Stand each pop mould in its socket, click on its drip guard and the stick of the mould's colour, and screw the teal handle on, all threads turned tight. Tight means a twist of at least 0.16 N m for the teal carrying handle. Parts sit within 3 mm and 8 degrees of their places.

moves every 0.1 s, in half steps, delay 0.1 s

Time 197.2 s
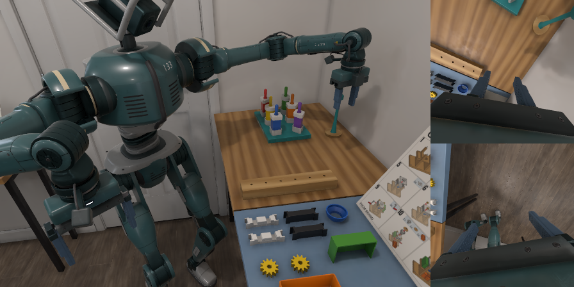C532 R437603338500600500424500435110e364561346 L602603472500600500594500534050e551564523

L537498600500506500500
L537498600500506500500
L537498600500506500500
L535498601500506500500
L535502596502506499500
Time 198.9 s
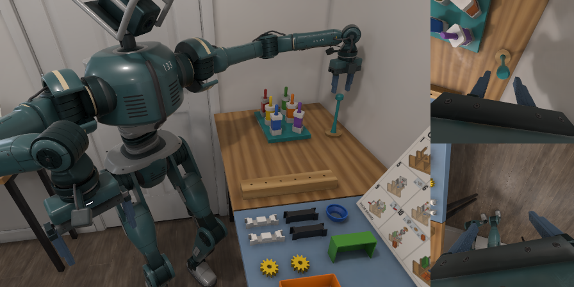C532 R437603338500600500424500435110e364561346 L617611518500600500597500525050e545565535

L500538500500500500460
L500522500499500498460
L500508500499500498460
L500502500500500500464
hold
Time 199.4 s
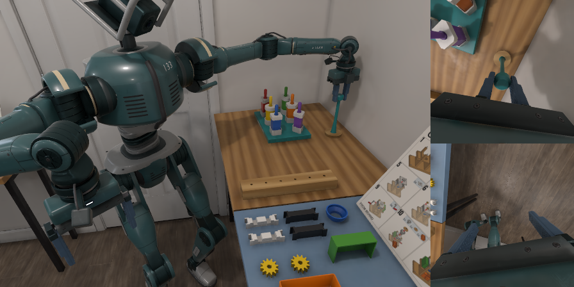C532 R437603338500600500424500435110e364561346 L617620519501600500597499525031e544566536

hold
L500474500
L498446501500498500500
L491432504500488500500
L482432508500478500500
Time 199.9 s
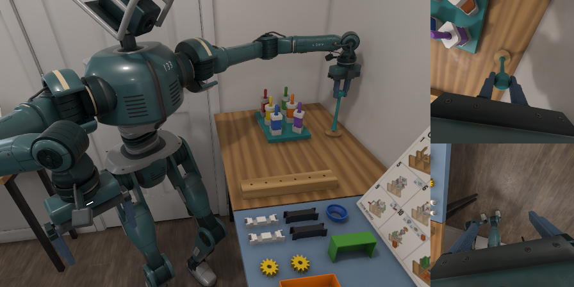C532 R437603338500600500424500435110e364561346 L617614519500600500597500526030e544565535

L476444511500470500500
L473456512500466500500
L471462513500464500500
L472462515500464500500
L471462513500464500500
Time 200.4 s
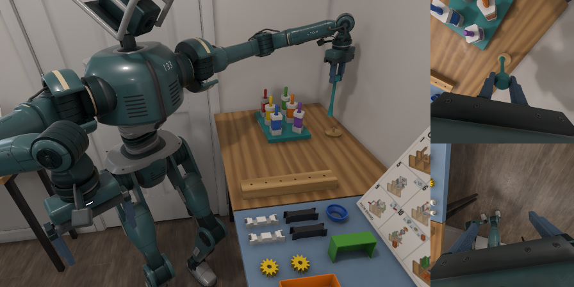C532 R437603338500600500424500435110e364561346 L611599522501600500585499552030e540564541

L471462513500464500500
L471462513501464502500e492504512
L473462512499464503500
L476468511498470501500e487496510
Re501498502 L480474509500474500500e485482516
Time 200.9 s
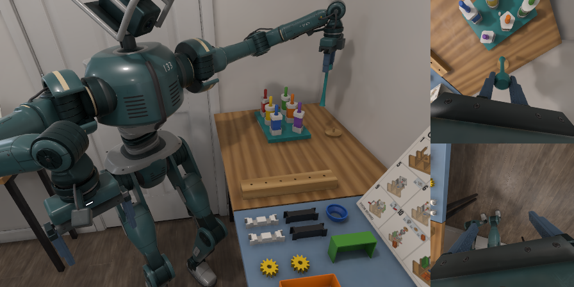C532 R437603338500600500424500435110e364562346 L602589525500600500562500578030e537564545

L480476509500476500500e482478515
L476472511500472500500e481474515
L474466514500466500500e476468520
L471462513498466501500e475464518
L471460513498464501500e474462516
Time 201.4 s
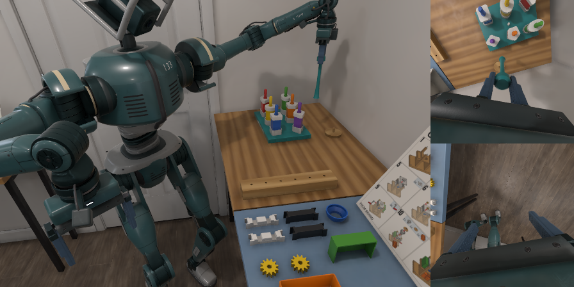C532 R437603338500600500424500435110e364562346 L596580528501600500538500592030e532558550

L471462513500464500500e475464513
L471464513500464500500e472464515
L468470517500464500500e464460517
L466476518498464501500e457454517
L462482517498464501500e448450517
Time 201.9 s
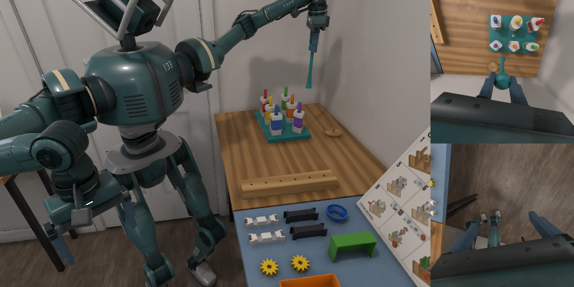C532 R437603338500600500424500435110e364562346 L588570532501600499504501600030e523547554

L461488520501464502500e445450514
L457492522501464502500e442456513
L454498521498464501500e443472515
L454502521498464501500
L454504521500464500500
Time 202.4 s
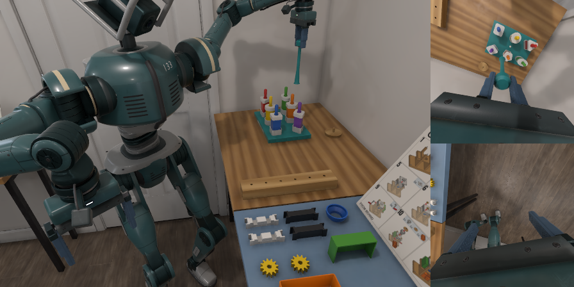C532 R437603338500600500424500435110e364562346 L576567537500600499469501595030e508535558

L460520518500468500500
L465542516500474500500
L479556512500482500500
L488560508501490502500
L495560502
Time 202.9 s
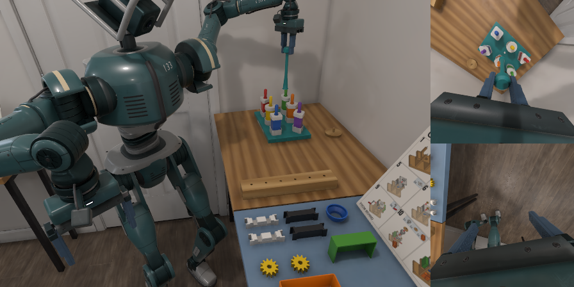C532 R437603338500600500424500435110e364562346 L566576541501600499444502583030e495536562

L500556500500500500500
L500554500e498522510
L500554500
L500556500
L500554500
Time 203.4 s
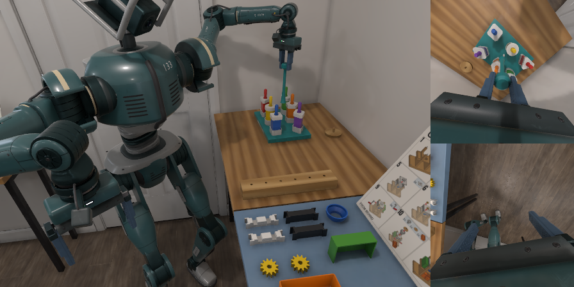C532 R437603338500600500424500435110e364562346 L565592542500600499443501582030e494541564

L500554500
L500552500
L500544500
L500532500
L498518501e499510503
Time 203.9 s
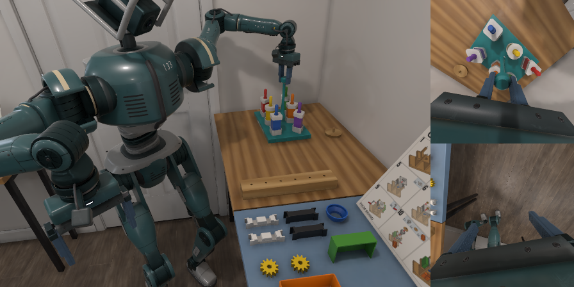C532 R437603338500600500424500435110e364562346 L566607542500600499443501582030e495543565

hold
L500500500
hold
hold
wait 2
L495494504
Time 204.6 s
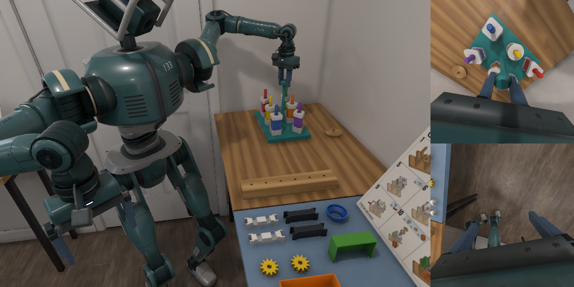C532 R437603338500600500424500435110e364562346 L565609542500600499443501582030e495545565

L490492507
L492496506
L497504503502500499500
L498506501
L498504501
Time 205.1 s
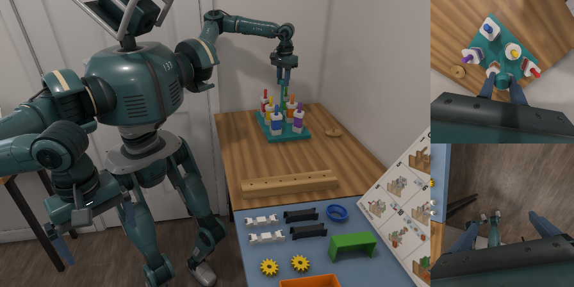C532 R437603338500600500424500435110e364562346 L564609543501600500443501582030e493544566

hold
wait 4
L500502500
L500506500
L500512500
L500516500
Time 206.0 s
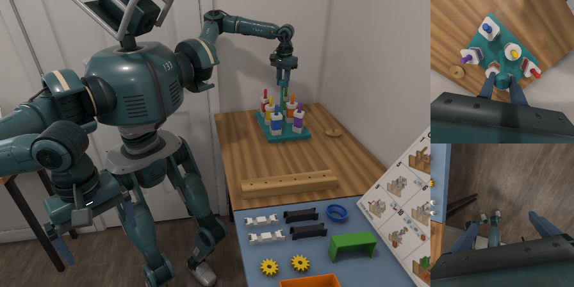C532 R437603338500600500424500435110e364562346 L564610543501600500443501582030e493544566

L500518500
L500520500
L500520500
L502516499
L500510500
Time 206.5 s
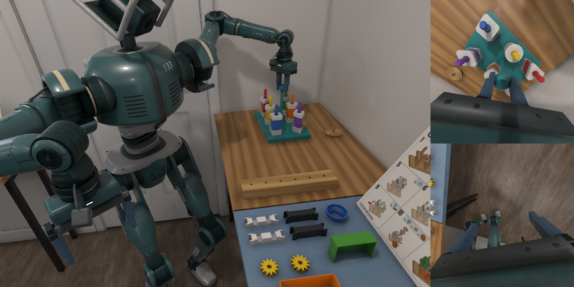C532 R437603338500600500424500435110e364562346 L564615543501600500443501582030e494545566

L500506500
L500508500
hold
hold
L500508500498542501500e495512504
L500508500498586501500e496520506
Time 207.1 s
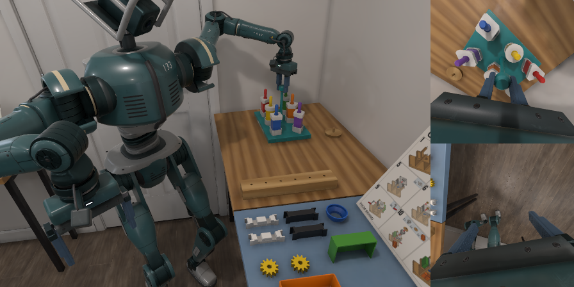C532 R437603338500600500424500435110e364562346 L564615543501600500447501585030e494545566

L499508498499600498500e500520504
L500508500499600498500e497514503
L500508500498600501500e497512503
L500508500500602500500e502518504
L500508500500602500500e495514504
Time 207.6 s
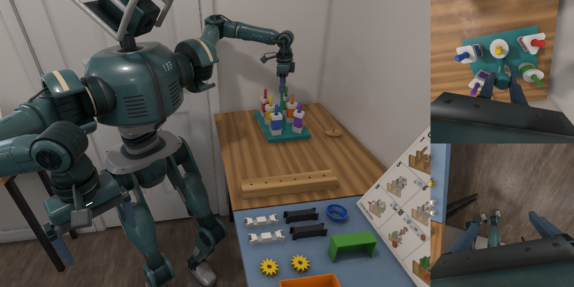C532 R437603338500600500424500435110e364562346 L564616543501600500537500593030e494549567

L500508500498602501500e499514503
L500508500500602500500e499514503
L500508500500602500500e499512503
L501506502500602500500e499512503
L501506502500602500500
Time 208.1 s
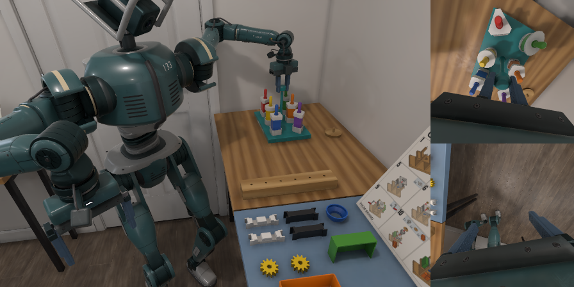C532 R437603338500600500424500435110e364562346 L564616543501600500597499523030e493553567

L501506502500602500500
L501506502499602498500e498510501
L503506501499602498500
L503506501500602500500e501514502
L503506501499600498500
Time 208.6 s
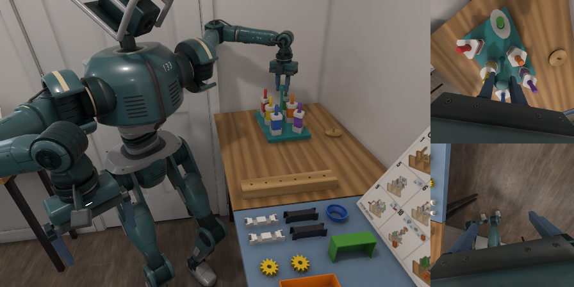C532 R437603338500600500424500435110e364562346 L564616543501600500574499433030e493554568

L503506501499600498500
L503506501500602500500e503514501
L503506501499594498500
L503506501499558498500
L502506499500520500500
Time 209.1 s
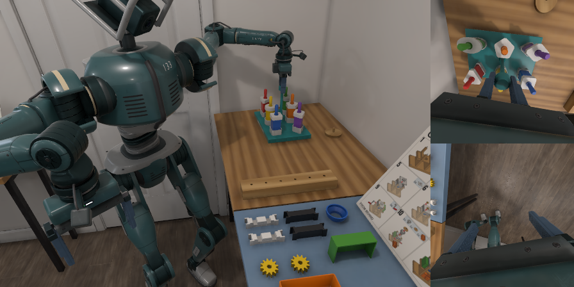C532 R437603338500600500424500435110e364562346 L564616543501600499494500400030e493557568

hold
hold
L503506501500502500514
hold
L502504499
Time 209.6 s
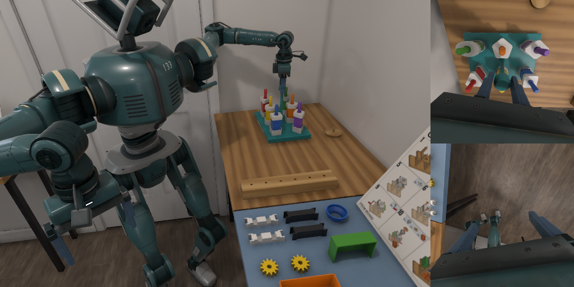C532 R437603338500600500424500435110e364562346 L564616543501600500490500401040e493557568

hold
L500500500500474500500
L500500500498432501500
L500500500498402501500e500498500
L500500500500394500500
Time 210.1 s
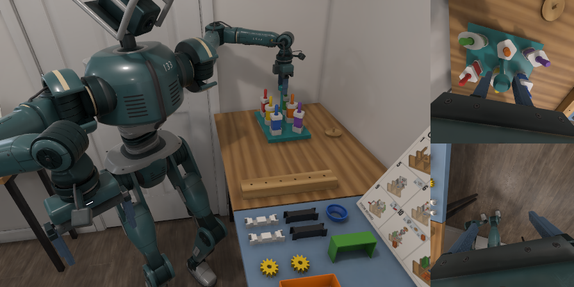C532 R437603338500600500424500435110e364562346 L564617543500600499524499403044e493556568

L500500500500394500500
L500500500500392500500e497492499
L500500500500394500500
L500500500500394500500e502498499
L498500501501392502500
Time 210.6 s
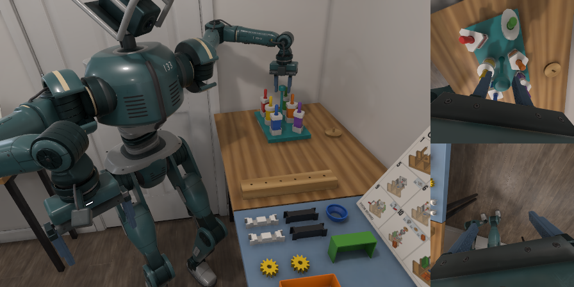C532 R437603338500600500424500435110e364562346 L564617543501600499595499470044e493554568

L500500500500394500500
L500500500500394500500e499490498
L500500500500394500500
L500500500500392500500e499490498
L500500500500394500500
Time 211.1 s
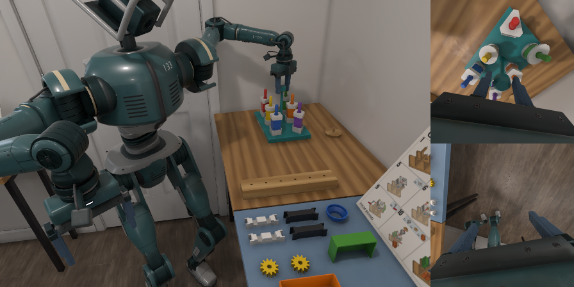C532 R437603338500600500424500435110e364562346 L564617543501600499575500567044e493552567

L500500500500394500500e499488498
L500500500500394500500
L500500500498394501500e501490497
L500500500498394501500
L500500500501394502500e503488497
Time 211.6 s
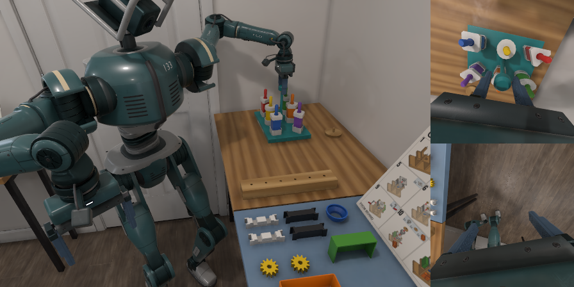C532 R437603338500600500424500435110e364562346 L564617543501600499482501598044e493548567

L500500500501394502500
L500500500500394500500
L500500500500394500500e498484496
L500500500501394502500
L500502500501392502500e505486496
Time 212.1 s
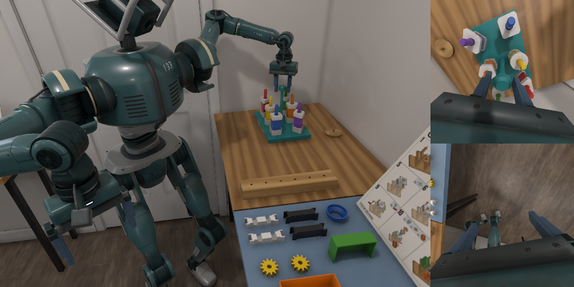C532 R437603338500600500424500435110e364562346 L564616543501600499407501535044e494544565

L500502500500394500500
L498500501500394500500
L498500501500394500500e503482492
L500500500500394500500
L500500500498418501500
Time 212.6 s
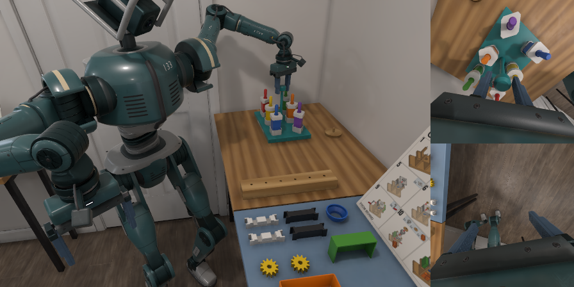C532 R437603338500600500424500435110e364562346 L564617543501600499421501438044e495539563

L500500500500462500500
L500500500500490500500
hold
L500500500500500500460
L500500500500502500460
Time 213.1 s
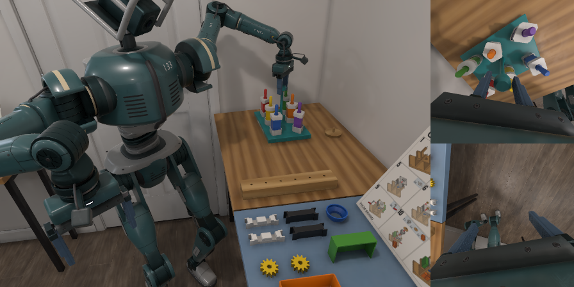C532 R437603338500600500424500435110e364562346 L564617543501600499441500419044e496536562

L500500500500502500460
L500500500500500500466
hold
hold
L500500500500524500500e498512505
L500500500500568500500
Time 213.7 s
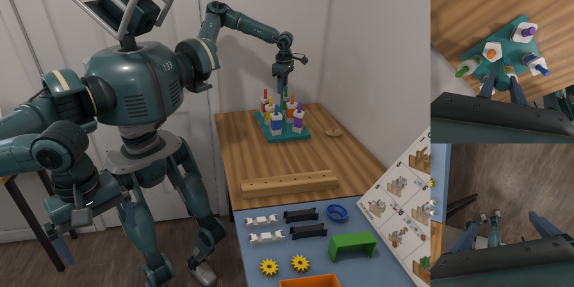C532 R437603338500600500424500435110e364562346 L564617543501600499441500419031e496536562

L500500500500598500500e497520508
L500500500500604500500
L500500500500606500500e495522509
L500500500499606498500
L500500500499608498500
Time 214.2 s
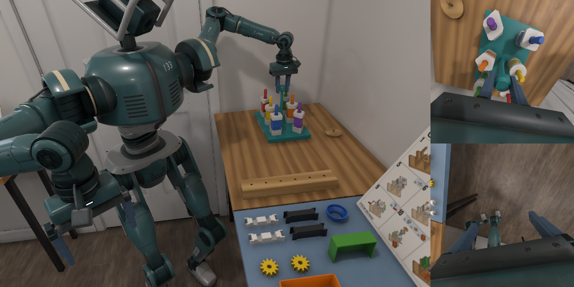C532 R437603338500600500424500435110e364562346 L564617543501600499400500492031e495542564

L502500499499608498500e494518507
L502500499499606498500
L502500499499606498500e496520506
L502500499499606498500
L502500499499606498500
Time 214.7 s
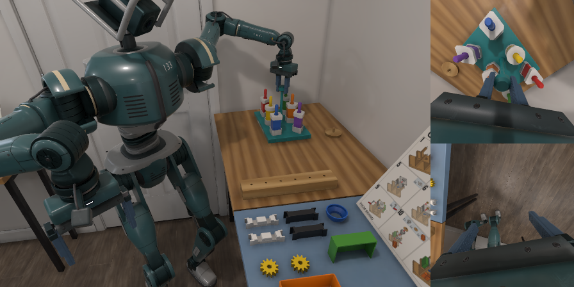C532 R437603338500600500424500435110e364562346 L564617543500600500442500581031e494546566

L502500499499608498500e492516506
L502500499497606499500
L502500499497606499500e494516505
L502500499497608499500
L502498499497608499500e495514504
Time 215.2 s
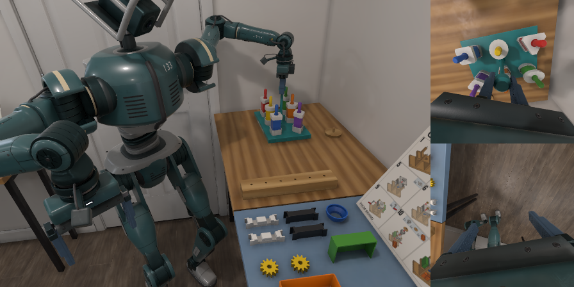C532 R437603338500600500424500435110e364562346 L564617543501600500538500592031e494550567

L502498499497606499500
L500498500498606501500e499514503
L500498500500606500500
L502498499500606500500
L502498499500608500500e501512502
